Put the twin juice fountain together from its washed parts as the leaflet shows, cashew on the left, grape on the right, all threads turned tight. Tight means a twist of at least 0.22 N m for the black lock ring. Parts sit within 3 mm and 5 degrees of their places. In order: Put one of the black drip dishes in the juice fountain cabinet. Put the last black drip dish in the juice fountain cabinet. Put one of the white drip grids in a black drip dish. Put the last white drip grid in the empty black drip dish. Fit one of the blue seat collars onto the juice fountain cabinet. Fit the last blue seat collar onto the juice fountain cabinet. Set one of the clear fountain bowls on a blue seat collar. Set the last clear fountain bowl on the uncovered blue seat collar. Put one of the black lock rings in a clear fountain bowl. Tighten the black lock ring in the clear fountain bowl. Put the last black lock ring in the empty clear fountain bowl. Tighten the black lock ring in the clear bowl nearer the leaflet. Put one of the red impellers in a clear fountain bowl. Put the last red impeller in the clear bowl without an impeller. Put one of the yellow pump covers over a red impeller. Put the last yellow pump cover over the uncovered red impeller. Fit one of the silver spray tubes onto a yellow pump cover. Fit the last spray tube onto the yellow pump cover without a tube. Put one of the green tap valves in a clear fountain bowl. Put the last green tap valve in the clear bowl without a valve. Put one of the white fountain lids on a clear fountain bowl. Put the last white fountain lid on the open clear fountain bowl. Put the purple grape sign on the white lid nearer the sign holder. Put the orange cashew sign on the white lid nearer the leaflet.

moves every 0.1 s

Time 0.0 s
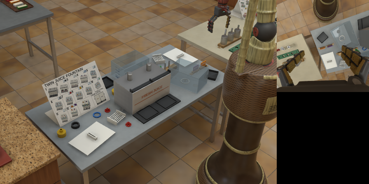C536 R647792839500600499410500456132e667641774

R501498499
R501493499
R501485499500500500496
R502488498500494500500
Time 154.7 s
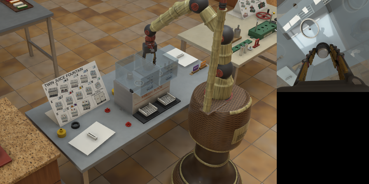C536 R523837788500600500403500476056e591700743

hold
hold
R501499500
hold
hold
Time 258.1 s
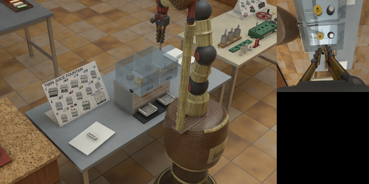C536 R540780776500600502434499575012e585685683

R494544480
R498553495498499501500
R500546500
R502532499
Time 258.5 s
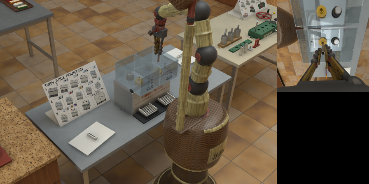C536 R538800771500600499433501574012e582687687

R503519498
R502508498501500500500
hold
hold
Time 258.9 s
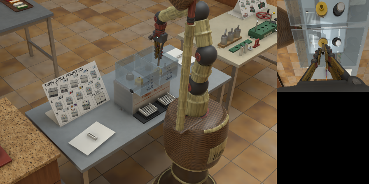C536 R538806771500600500433500574012e582687688

hold
hold
hold
R502499499
R502499500
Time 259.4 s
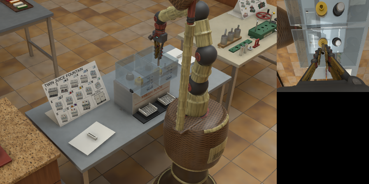C536 R538806771500600500433500574012e582687688

hold
hold
hold
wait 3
R501499499
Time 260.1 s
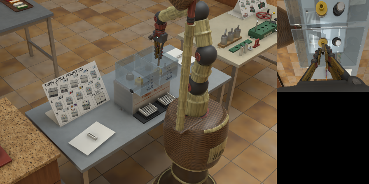C536 R538806771500600500433500574012e582687689

R501501499499500500500
R500503499
R500504499
R500503499
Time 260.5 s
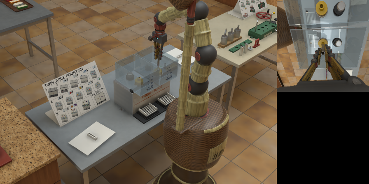C536 R538808771500600499433501574012e581688690

R501503499
R501504499
R501504499
R501504499
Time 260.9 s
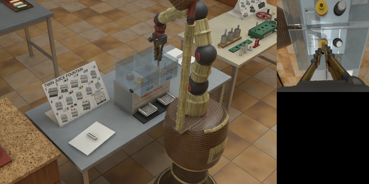C536 R538810771500600499433501574012e580688691

R501504499
R501504499
R501504500
R502504500
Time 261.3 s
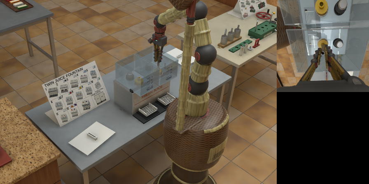C536 R538812771500600499433501574012e580688692

R501503500
R501503499500500500500
R501503499
R501503499
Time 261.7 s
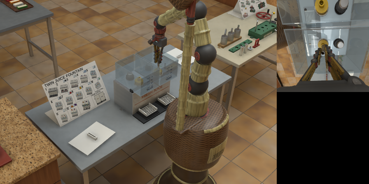C536 R538814771500600499433501574012e579689693

R501503500
R501502500
hold
R501499499
hold
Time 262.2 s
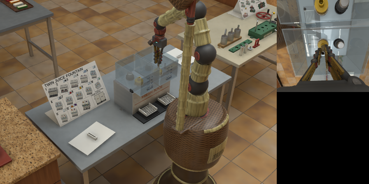C536 R538815771500600499433501574012e579689693

hold
R501499499500500500511
hold
hold
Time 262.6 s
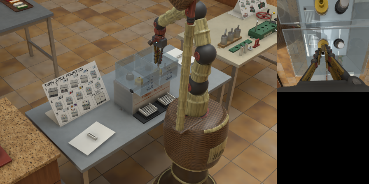C536 R538815771501600499433501574013e579689693

hold
hold
hold
hold
hold
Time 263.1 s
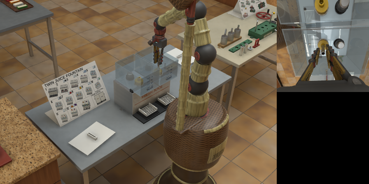C536 R538816771501600499433501574023e579689693

R501489500
R501478500
R501463499
R502454501
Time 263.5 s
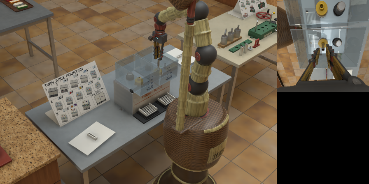C536 R538805771500600500433501574023e581688689

R505457516499502500500
R508468534499504500507
R511488549499505500500
R514505555500505500500
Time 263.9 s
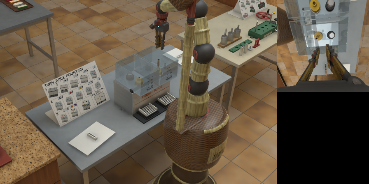C536 R541794786500600499437501577023e580687694

R515518556500505500500
R515524553501506500500
R514530549502506499500
R513533546502505499500
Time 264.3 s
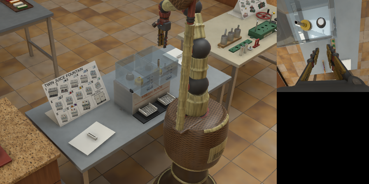C536 R547806808500600498443502582030e576694715

R512537544501504500500
R511540543501504500500
R511543541502504500500
R510543540502504500500
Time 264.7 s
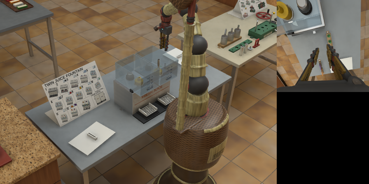C536 R552823827500600498449502586030e574705734

R510543538502504500500
R510544538502504500500
R509546535502504500500
R508547531502504500500
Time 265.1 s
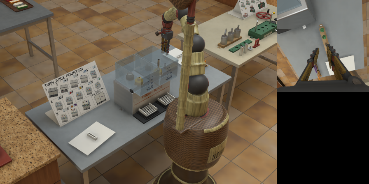C536 R555842843500600499454501589030e574719752

R506544522
R504539513501501500500
R502529505
R501519501
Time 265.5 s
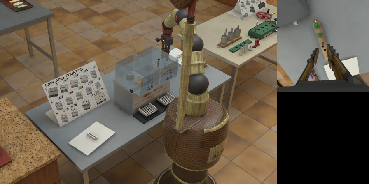C536 R557858849500600498455501589030e573731761

R500509499
hold
hold
hold
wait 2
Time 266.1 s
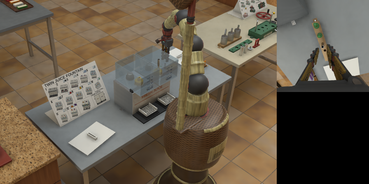C536 R557859849500600499455501589030e573733762

R499498498
hold
hold
R500498498
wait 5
